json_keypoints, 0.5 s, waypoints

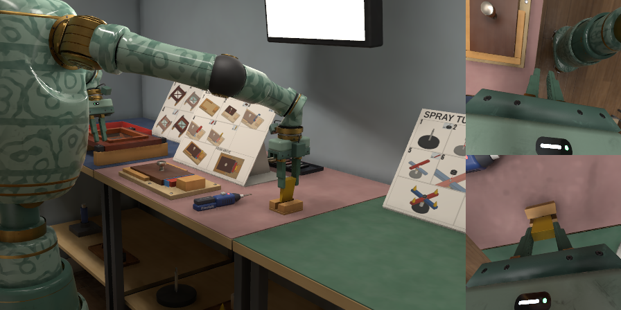R 483 -511 80, -1 -1 -100, 97 -25 0, 39. L 375 128 135, -11 -36 -93, -95 32 -1, 15. Base. Camera -733 -1250 486, 77 59 -23, 61 -79 1
{"right": {"points": [483.6, -510.0, 199.8, 454.4, -503.7, 79.9, 511.3, -518.5, 79.7]}, "left": {"points": [388.2, 171.6, 245.7, 358.5, 133.8, 134.4, 391.9, 122.6, 134.9]}, "base": [0.0, 0.0, 0.000]}

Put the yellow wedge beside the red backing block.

{"right": {"points": [474.2, -423.9, 234.6, 449.0, -419.1, 114.9, 496.4, -431.4, 114.4]}, "left": {"points": [387.9, 171.9, 245.8, 358.3, 134.2, 134.4, 391.6, 122.9, 134.9]}, "base": [0.0, 0.1, 0.000]}
